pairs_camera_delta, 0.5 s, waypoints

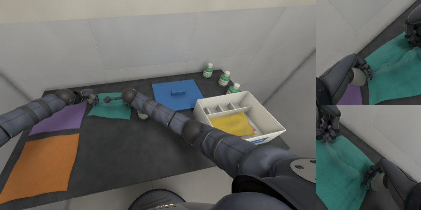R -180 -11 780, -9 57 82, -24 -81 53, 0, tips 16 42 122, 21 55 125, 4 55 124, -13 53 122, -28 54 109. L -364 -12 758, 5 55 83, 1 83 -55, 2, tips 15 -41 123, 20 -56 125, 4 -59 124, -12 -54 122, -28 -56 109. Base. Head -15 50. Camera 606, 0 -64 -77

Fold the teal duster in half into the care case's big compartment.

R: position x=+0 y=-9 z=-10 rotation rx=+0.1 ry=+0.0 rz=+0.1 thumb thumb_x=+0 thumb_y=+6 thumb_z=-2 index index_x=+0 index_y=-6 index_z=-2 middle middle_x=+0 middle_y=+0 middle_z=+0 ring ring_x=+0 ring_y=-1 ring_z=+0 little little_x=+0 little_y=-1 little_z=+0 | L: position x=+0 y=+0 z=+0 grip=-2 thumb thumb_x=+1 thumb_y=-7 thumb_z=-3 index index_x=+0 index_y=+5 index_z=-2 middle middle_x=+0 middle_y=+2 middle_z=-1 ring ring_x=+0 ring_y=+0 ring_z=+0 little little_x=+0 little_y=+0 little_z=+0 | base forward=+0 left=+0 turn_left=+0.0
